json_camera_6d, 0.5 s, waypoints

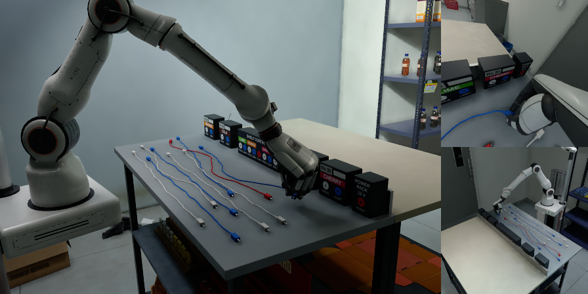R 213 128 1117, 0 84 54, 89 25 -39, 0, tips 22 51 176, 23 81 178, 9 63 92, -14 60 82, -30 58 74. Base. Camera 492, -4 -96 -28
{"arm": {"position": [0.213, 0.128, 1.117], "rotation": [0.458, -0.479, 0.749, 0.889, 0.247, -0.386], "gripper": 0.000, "thumb": [0.022, 0.051, 0.176], "index": [0.023, 0.081, 0.178], "middle": [0.009, 0.063, 0.092], "ring": [-0.014, 0.060, 0.082], "little": [-0.030, 0.058, 0.074]}, "base": [0.000, 0.000, 0.000]}

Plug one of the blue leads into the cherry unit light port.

{"arm": {"position": [0.210, 0.131, 1.112], "rotation": [0.200, -0.488, 0.850, 0.975, 0.183, -0.125], "gripper": 0.000, "thumb": [0.023, 0.062, 0.173], "index": [0.024, 0.071, 0.175], "middle": [0.009, 0.063, 0.091], "ring": [-0.015, 0.060, 0.081], "little": [-0.030, 0.059, 0.073]}, "base": [0.000, 0.000, 0.000]}
